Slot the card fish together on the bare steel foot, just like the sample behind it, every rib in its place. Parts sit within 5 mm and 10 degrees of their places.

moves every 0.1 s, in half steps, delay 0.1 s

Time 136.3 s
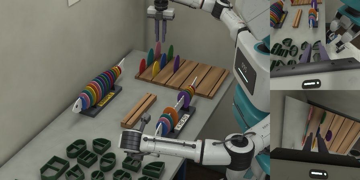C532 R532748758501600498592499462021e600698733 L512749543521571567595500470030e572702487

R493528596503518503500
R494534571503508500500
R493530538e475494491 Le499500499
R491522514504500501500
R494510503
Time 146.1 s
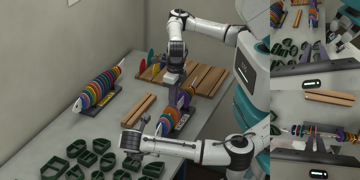C532 R538753619500600501547500588013e548691693 L512749543522571567595500470030e572702487

R494434551500508500500
R489454586500520500500
R486476612501534499500
R483494626501544499500e577506590
R483506629500548500500
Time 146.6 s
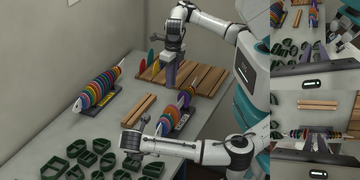C532 R536740640500600500564500577021e562688712 L512749543522571567595500470030e572702487

R483510629500548500500
R483512629501546499500
R483510629503546500500
R483510629503548500500
R483510629501548501500
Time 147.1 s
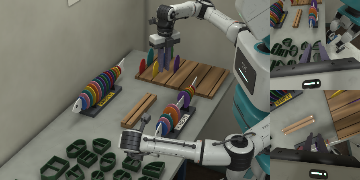C532 R531742676500600500591500541021e585694728 L512749543521571567595500470030e572702487

R483510629501546501500
R482510630503546500500
R480510629503548500500
R482510627501548501500
R482510627501546501500
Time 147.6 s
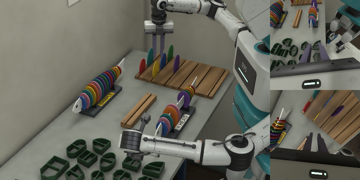C532 R526745712501600499600499496021e597697732 L512749543521571567595500470030e572702487

R480512629503546500500
R479516627503546500500
R481520617501540501500
R484528597501524501500
R485534571504510501500
